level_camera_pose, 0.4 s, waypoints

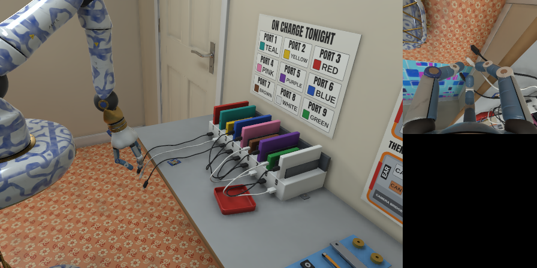R -208 605 881, 31 95 0, 91 -30 27, 25, tips 0 -21 146, 18 10 146, -18 10 147. Base. Camera 1367, 2 47 88, 100 -4 0
R448651470531595500591470527025t500500500i500500500m500500500 B500500500

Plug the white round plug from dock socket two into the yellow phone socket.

R451660470536593497590466526024t500499500
